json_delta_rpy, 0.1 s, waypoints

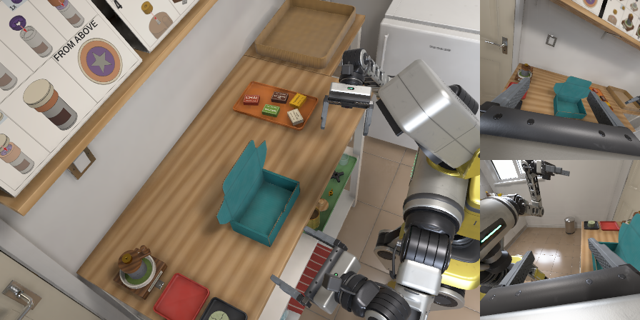R 307 -70 302, -13 94 -32, 98 17 11, 104. L 294 363 393, 93 -30 -22, -27 -95 16, 110. Base. Camera 134 677 1203, 36 -49 -79, -90 -40 -16

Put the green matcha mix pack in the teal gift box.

{"right": {"position": {"x": 38.6, "y": -25.5, "z": -23.2}, "rotation": {"roll": -2.7, "pitch": 2.8, "yaw": -11.0}, "grip": 0.91}, "left": {"position": {"x": -0.3, "y": 0.2, "z": 0.2}}}
